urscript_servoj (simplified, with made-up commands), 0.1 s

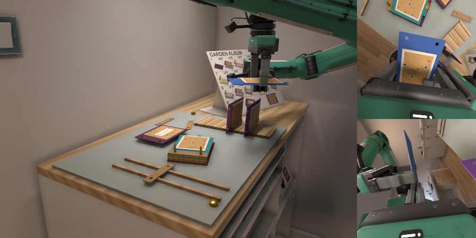R joints 66 28 -81 105 -23 52 4, 400 98 205, -59 81 0, 0 0 -100, 4. L joints 109 45 -96 131 105 -86 -59, 409 150 212, 0 -1 -100, 59 -81 1, 104. Torso joints 639. Base. Camera 94 936 335, 59 -76 -29, -79 -61 0
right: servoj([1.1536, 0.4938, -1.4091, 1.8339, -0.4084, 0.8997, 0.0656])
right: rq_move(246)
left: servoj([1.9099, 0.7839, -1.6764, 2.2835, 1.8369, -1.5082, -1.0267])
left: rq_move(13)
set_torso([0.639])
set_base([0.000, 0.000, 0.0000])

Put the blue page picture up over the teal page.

right: servoj([1.1540, 0.4938, -1.4089, 1.8331, -0.4076, 0.9006, 0.0664])
right: rq_move(205)
left: servoj([1.9097, 0.7842, -1.6759, 2.2836, 1.8384, -1.5082, -1.0288])
left: rq_move(27)
set_base([0.000, 0.000, -0.0004])
